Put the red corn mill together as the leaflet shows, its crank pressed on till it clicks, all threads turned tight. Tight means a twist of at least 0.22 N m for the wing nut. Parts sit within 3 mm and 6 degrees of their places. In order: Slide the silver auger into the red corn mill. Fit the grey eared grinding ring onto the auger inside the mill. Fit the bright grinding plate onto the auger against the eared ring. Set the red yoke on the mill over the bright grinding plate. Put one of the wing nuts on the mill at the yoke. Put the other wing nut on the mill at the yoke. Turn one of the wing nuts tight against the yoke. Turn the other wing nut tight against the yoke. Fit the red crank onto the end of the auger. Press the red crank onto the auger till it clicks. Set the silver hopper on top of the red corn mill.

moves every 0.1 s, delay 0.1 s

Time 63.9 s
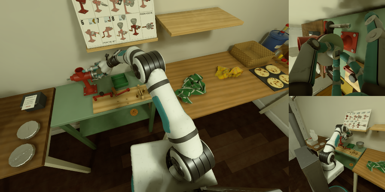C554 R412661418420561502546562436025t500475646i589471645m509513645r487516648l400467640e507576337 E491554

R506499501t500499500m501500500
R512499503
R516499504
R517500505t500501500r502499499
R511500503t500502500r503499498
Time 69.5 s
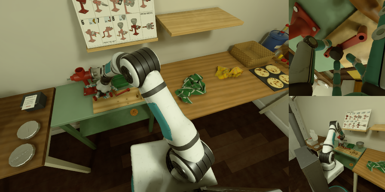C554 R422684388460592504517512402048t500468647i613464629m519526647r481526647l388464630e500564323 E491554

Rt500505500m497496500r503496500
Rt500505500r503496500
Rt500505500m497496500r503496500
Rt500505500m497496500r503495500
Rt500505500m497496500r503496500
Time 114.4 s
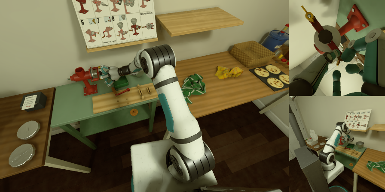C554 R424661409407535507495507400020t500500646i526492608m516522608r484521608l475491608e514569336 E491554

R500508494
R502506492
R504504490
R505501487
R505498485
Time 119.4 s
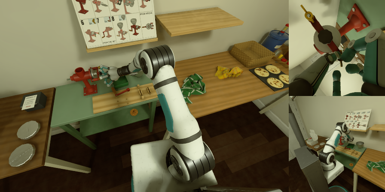C554 R423661409407535507495507400022t500503645i526492608m516522608r484521608l475491608e513570336 E491554

R504510486
R505504485
R505498487
R504496490t500504498
hold
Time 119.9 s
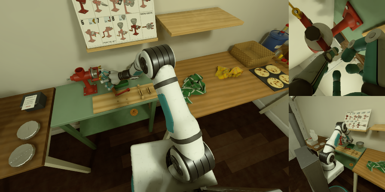C554 R425664403407535508494507400024t500493650i526492608m516522608r484521608l475491608e514568335 E491554

Rt500507497
Rt500508496
R501498498t500509495
Rt500510495
Rt500511494
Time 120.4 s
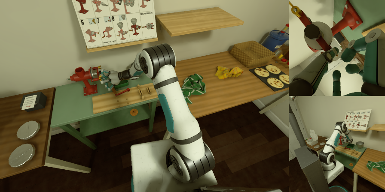C554 R425664403407535508494507400023t500495649i526492608m516522608r484521608l475491608e514568334 E491554

Rt500511494
Rt500512493
hold
Rt500511493
hold
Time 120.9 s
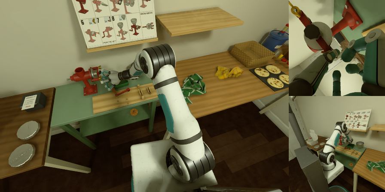C554 R425664403407535508494507400020t500499647i526492608m516522608r484521608l475491608e514568334 E491554

hold
hold
hold
R502496496
R503495494
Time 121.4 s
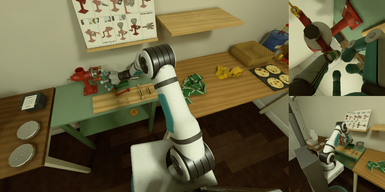C554 R425664403407535508494507400020t500501646i526492608m516522608r484521608l475491608e514568334 E491554

R503494494
R502492495t500507496
R502491495
R502490496
R501489497t500508496
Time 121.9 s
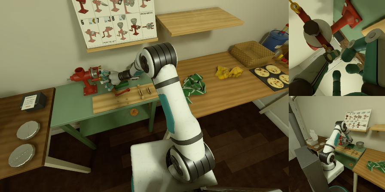C554 R426663401407536508494507400020t500500647i526492608m516522608r484521608l475491608e515566333 E491554

R501488498
R500487498
R500487498t500508495
R500487498
hold
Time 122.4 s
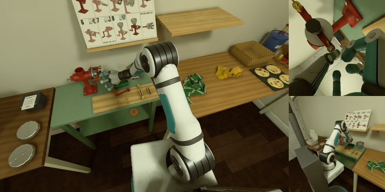C554 R427661400407536508494506400020t500500647i526492608m516522608r484521608l475491608e515564331 E491554

Rt500508495
hold
hold
R502495500
R506500501
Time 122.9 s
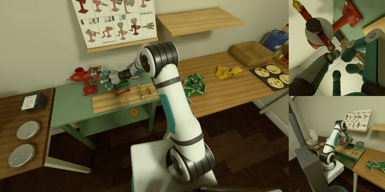C554 R427661400407536507494506400020t500501646i526492608m516522608r484521608l475491608e515564331 E491554

R514501508
R518502517t500496502
R508497529t500493504
R496494538
R490492540
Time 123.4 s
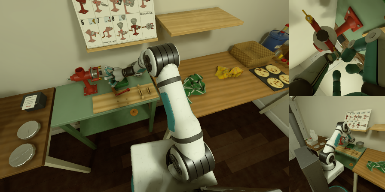C554 R431661411407535507495507400021t500502645i526492608m516522608r484521608l475491608e517568336 E491554

R490492539500500500500
R490492535
R490493531
R490493526
R491494521
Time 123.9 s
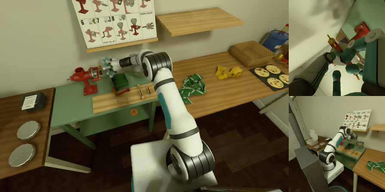C554 R424658431407535506496506400020t500501646i526492608m516522608r484521608l475491608e515582344 E491554

R493495516
R495497512
R498498506
hold
hold
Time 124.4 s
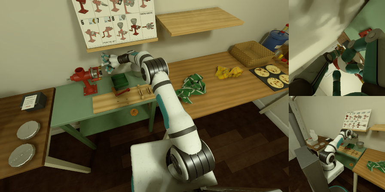C554 R421657438407535507495507400020t500501646i526492608m516522608r484521608l475491608e514591347 E491554

hold
hold
R502498499
hold
hold
R501498499
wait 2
R496499497
R492499496500501500500
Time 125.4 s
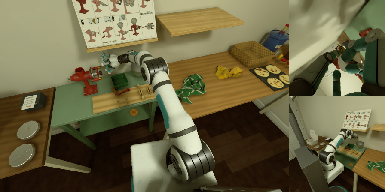C554 R421656438407535507495507400020t500501646i526492608m516522608r484521608l475491608e514590347 E491554

R489499495
R490499496
R494501501
R497504506
R498507505
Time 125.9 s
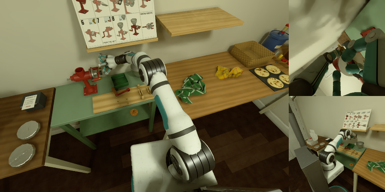C554 R416657437407535508494507400020t500501646i526492608m516522608r484521608l475491608e511592347 E491554

R499508502
R499508499
R499511497t500498501
R501511494
R503509490
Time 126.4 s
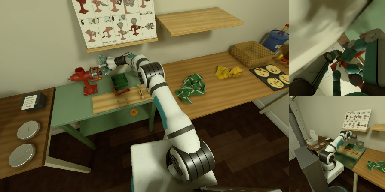C554 R414662439407535508494507400020t500500646i526492608m516522608r484521608l475491608e510597348 E491554

R505505487
R505501485t500503499
R505495485
R505490487t500505498
R503485490t500506497
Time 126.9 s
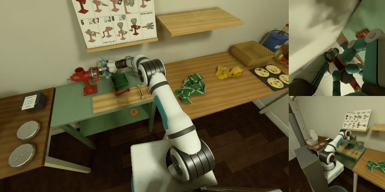C554 R416664433407535508494507400023t500495649i526492608m516522608r484521608l475491608e511591346 E491554

R501481495t500506497r501501500
R499481502t500505497r500501500
R498485508t500503498
R497490512
R497496514t500499501
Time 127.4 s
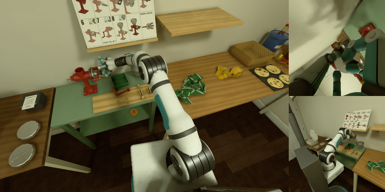C554 R416657432407535508494507400023t500504644i526492608m516522608r484522608l475491608e511586345 E491554

R497503513t500497502
R498508511
R499512506t500493504
R500516501t500492504
R501518495t500494503
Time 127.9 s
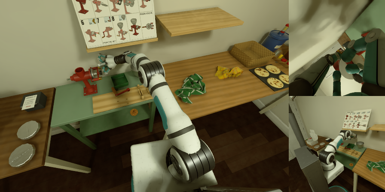C554 R414658439407535508494507400024t500505644i526492608m516522608r484522608l475491608e510596348 E491554

R503514489t500496502
R505508485
R506501484
R505495485t500503499
R504490487t500504498
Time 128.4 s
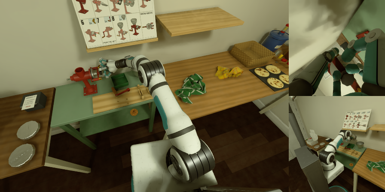C554 R416665434407535508494507400024t500494649i526492608m516522608r484522608l475491608e510593347 E491554

R503485491t500506497
R502480496t500507496r501500500
R499479502t500507496
R497484508
R496491512
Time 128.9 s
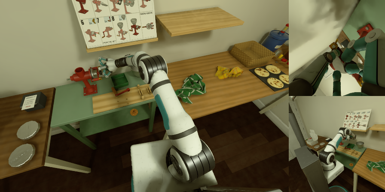C554 R417658431407536508494506400021t500501646i526492608m516522608r484522608l475491608e511586344 E491554

R497497514
R497504513
R498508511t500497502
R500513506t500495503
R501516500t500494504
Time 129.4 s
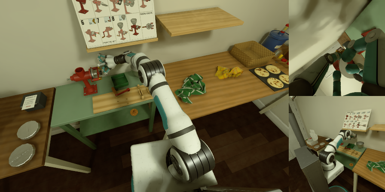C554 R414658438407535508494507400024t500506642i526492608m516522608r484522608l475491608e510594348 E491554

R502517494t500493504
R503514489t500494504
R504507485t500497502
R505500483
R505494485
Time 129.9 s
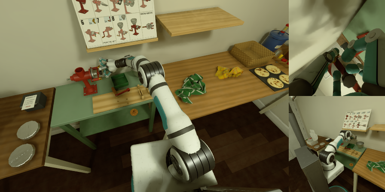C554 R415665435407535508494507400023t500495649i526492608m516522608r484522608l475491608e510594347 E491554

R505489487t500505497
R503485491t500507497
R501481497t500508496
R499480503t500506497
R497484508
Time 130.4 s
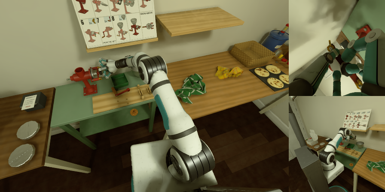C554 R417660430407536508494506400021t500499648i526492608m516522608r484522608l475491608e511586344 E491554

R497491512t500501499
R497498514t500499500
R497505513
R498509511t500495502
R499513506t500494503
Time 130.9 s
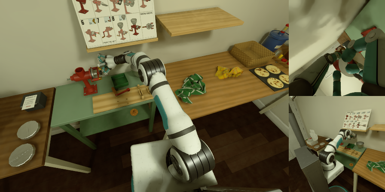C554 R414657437407535508494507400024t500506643i526492608m516522608r484522608l475491608e510592347 E491554

R501516500t500493505
R502516494t500494504
R504513489
R504508487
R504504487
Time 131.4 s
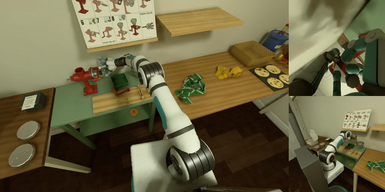C554 R414663437407535508494507400023t500495649i526492608m516522608r484522608l475491608e510596348 E491554

R504503490t500503498
hold
R502502495t500509496
Rt500511495
R501502496t500512495
R501502499t500514494
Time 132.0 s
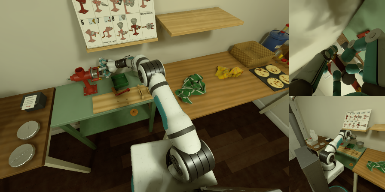C554 R415664434407535509494507400027t500489651i526492608m516522608r484522608l475491608e510593347 E491554

R500503500t500515493
R501503497t500515493
R502503492t500515492
R503502490
R503501489t500515491
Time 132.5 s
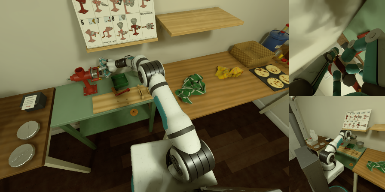C554 R415664435407535509493507400024t500494650i526492608m516522608r484522608l475491608e510594347 E491554

R503500488t500517490
R503500488499499500500t500519489
R504499488t500521488
R504497488t500523487
Rt500524486
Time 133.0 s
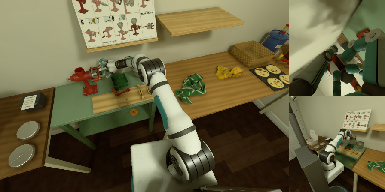C554 R416664432407535509493507400027t500488652i526492608m516522608r484522608l475491608e511590345 E491554

R503498490t500528483
Rt500530482
Rt500532480r500501500
Rt500534478
Rt500535477
R503499490t500536476r500500501
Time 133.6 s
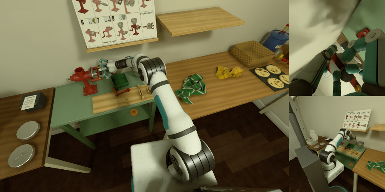C554 R417664431407535509493506400028t500487652i526492608m516522608r484522608l475491608e511589344 E491554

R503499489t500537474
R503499488t500538473
Rt500537472
Rt500537471
Rt500537472
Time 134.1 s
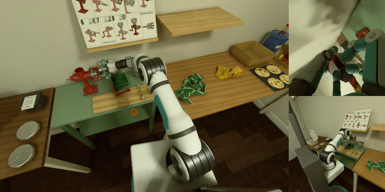C554 R417664431407535509493506400026t500491651i526492608m516522608r484522609l475491608e511589344 E491554

Rr500501500
Rt500536472
Rr501501499
hold
hold
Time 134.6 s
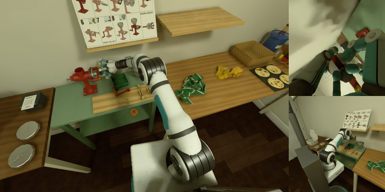C554 R417664431407535509493506400026t500492650i526492608m516522608r484522608l475491608e511589344 E491554

hold
Rr501500500
Rt500535473
hold
hold
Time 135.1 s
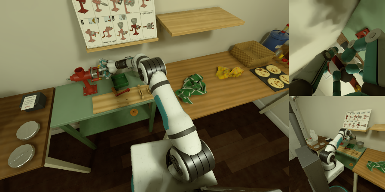C554 R417664431407535509493506400025t500492650i526492608m516522608r484522608l475491608e511589344 E491554

Rt500534474
hold
R503500495
R501502502t500534475
R509501505t500532475
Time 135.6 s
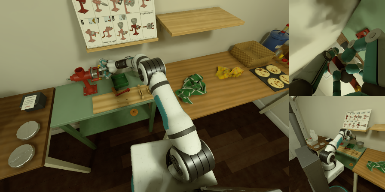C554 R416664432407535508493506400022t500497648i526492608m516522608r484522608l475491608e511590345 E491554

R524500503t500528477
R534494492t500524479
R535486476t500506495
R527487469t500485513
R522489470t500482516
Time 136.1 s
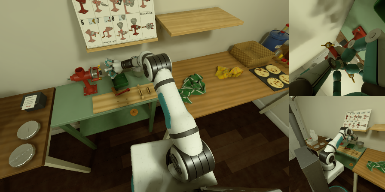C554 R428662429407535508494506400035t500523628i526492608m516522608r485522608l475491608e515584345 E491554

R519491475t500485512
R517491479t500489508
R512494486t500492505
R505497493
hold
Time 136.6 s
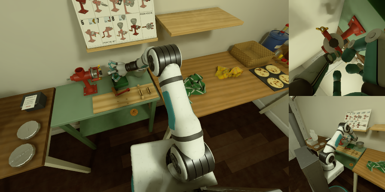C554 R436658419407535508494506400021t500502645i526492608m516522608r485522608l475491608e520570339 E491554

Rt500499501
R501498499
Rt500494503i502499505m501501505r499501505l498500505
Rt500470509i518494527m507509523r493509523l481494526
Rt500438508i551483536m521529538r478529538l447483535
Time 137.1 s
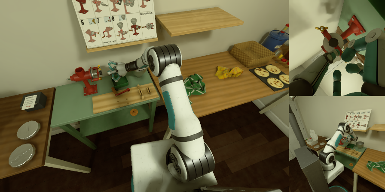C554 R436658418407535508494506400023t500497648i527491611m516522611r484523611l474491611e520570339 E491554

Rt500426500i577475519m531543533r468543533l426476521
Rt500440492i566478499m528539517r471539517l431478497
Rt500465490i541487486l458486485
Rt500485494i517495488m509512498r491512498
Ri508498493m504506498
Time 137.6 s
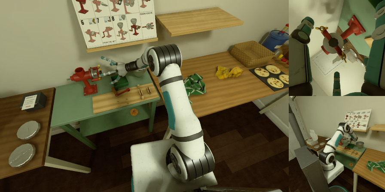C554 R436658418407535508494506400154t500413648i608465634m550568648r450569648l391465633e520570339 E491554

Ri503499497r498503499l497499498
Rt500501500
R502499498502499499500t500509500m498497500r502497500
R504500497505497498500t500512500m496494500r504494500
R506500496507494498500t500512500m494492500r506492500
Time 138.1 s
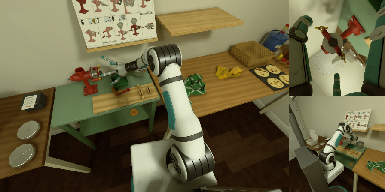C554 R437658418407536507495508400157t500416647i611464631m551570647r448571647l388464630e520570339 E491554

R507501495509492497500t500508500m494492500r506492500
R507502493511491496500t500506500m494492500r506492500
R508502491513489496500t500504500m493491500r506492500
R509503491514488496500t500504500m493491500r506492500
R510503492514488496500t500505500m493491500r506492500
